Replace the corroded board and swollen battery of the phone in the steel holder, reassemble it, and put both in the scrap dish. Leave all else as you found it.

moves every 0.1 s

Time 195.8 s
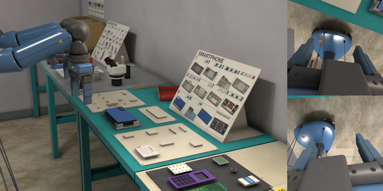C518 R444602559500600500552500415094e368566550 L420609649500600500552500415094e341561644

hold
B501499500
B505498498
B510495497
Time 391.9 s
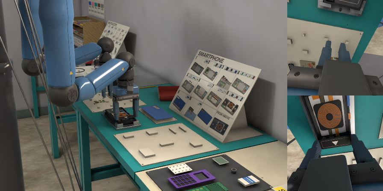C518 R481637606500600499592500540072e432590544 L457631659500600500408500460020e381590643

R499506499
R499504499
R500502500
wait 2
R500500501500500500507
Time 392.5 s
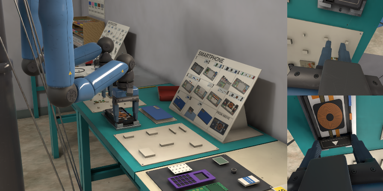C518 R481639606500600500592500540072e431590544 L457631659500600500408500460020e381590643

hold
hold
hold
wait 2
R500499500
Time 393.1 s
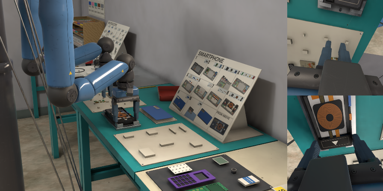C518 R481639606500600500592500540079e431590544 L457631659500600500408500460020e381590643

R500497500
R500496500
hold
hold
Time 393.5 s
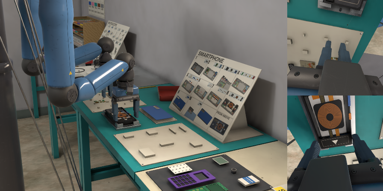C518 R481638606500600500592500540079e431590544 L457631659500600500408500460020e381590643

hold
R500500500500500500465
hold
hold
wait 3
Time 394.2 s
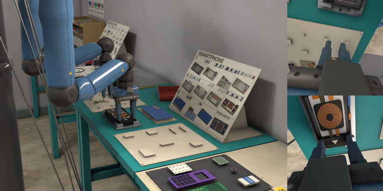C518 R481638606500600500592500540051e431590544 L457631659500600500408500460020e381590643

hold
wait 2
R500501499
R500503499
R500505500
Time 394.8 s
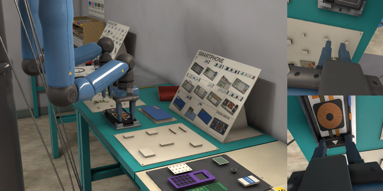C518 R481638606500600500592500540044e431590544 L457631659500600500408500460020e381590643

R500506500
R500508500
R500509500
hold
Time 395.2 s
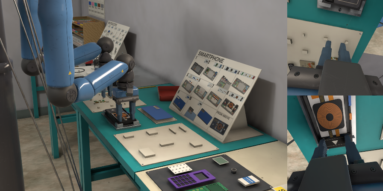C518 R481639606500600500592500540044e431590544 L457631659500600500408500460020e381590643

hold
R500499500500499500540 L504501508500500500508
R503491501500499500540 L507503518
R516487510501500500540 L511504532
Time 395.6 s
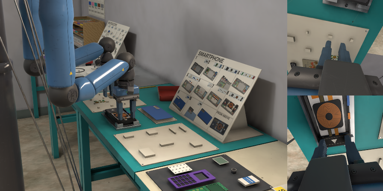C518 R481637606500600500591500541044e432591544 L459632663500600500408500460020e383590643

R530489518501500500540 L514505544
R538494523500500500536 L517505552
R542497525 L518504555
R543499526 L519502555
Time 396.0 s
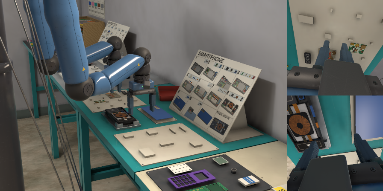C518 R499634617500600500591500540090e443589557 L466634687500600500408500460028e396590648

R543500525 L519501555
R541502524 L517501553
R537505522 L515503548
R524508514 L511508533
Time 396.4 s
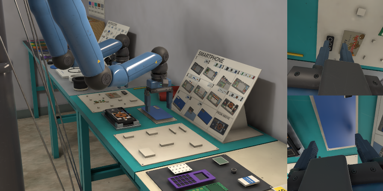C518 R516636627500600500591500540090e458584570 L473635709500600500408500460028e410587660

R511510507 L506511517
R503507502 L501507505
L500501500
hold
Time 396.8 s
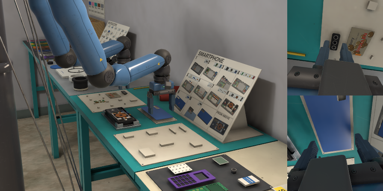C518 R518638628500600500591500540090e460582572 L474638712500600500408500460028e412586662

hold
R500503500500501500500 L500503500
R500506500 L501507500
R499509500500501500500 L501510500
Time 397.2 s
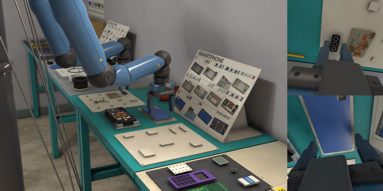C518 R518640628500600500592500540090e460582572 L474640712500600500408500460028e412586662

R499510500500501500500 L500510500
R500508499 L500508500
R500504500 L500505500
R500502500
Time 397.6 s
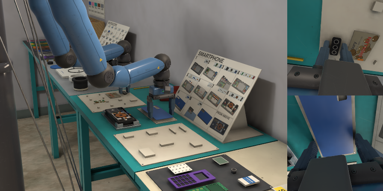C518 R517643628500600500592500539090e460582572 L475643712500600500408500460028e412586662

hold
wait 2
R500500500500500500497 L500500500500500500497
hold
hold
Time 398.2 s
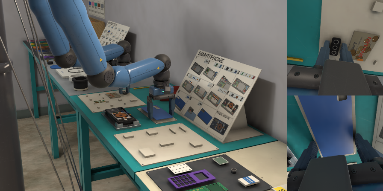C518 R517643628500600500592500539090e460582572 L474643712500600500408500460027e412586662

L500499500500500500497
hold
R500499500500500500497 L500500500500500500497
hold
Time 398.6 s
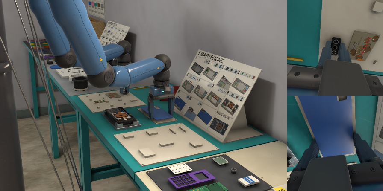C518 R518643628500600500592500539084e460582572 L475643712500600500408500460020e412586662

R500500500500500500497 L500500500500500500497
hold
R500500500500500500497 L500500500500500500497
hold
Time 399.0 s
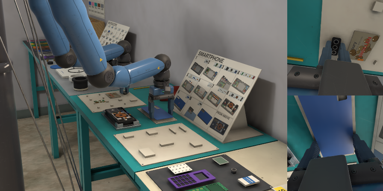C518 R518643628500600500592500539080e460582572 L475643712500600500408500460019e412586662

R499499500500500500497 L499500499500500500497
hold
R500500500500500500497 L500500500
R500499500
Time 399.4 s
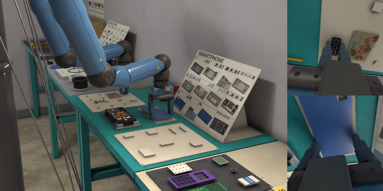C518 R517643628500600500592500539079e460582572 L474643712500600500408500460019e412586662

R500498500 L500498500
R499495500 L500494499
R498491499 L499488497
R490485495 L495483486
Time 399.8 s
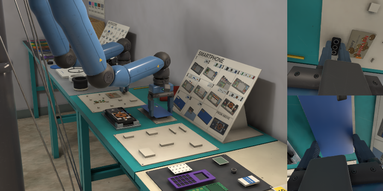C518 R517640628500600500592500539079e460583572 L474639710500600500408500460019e411586662

R477481490 L489480468
R466482485 L484483453
R458488482500499500500 L481491445
R455495481 L480497442
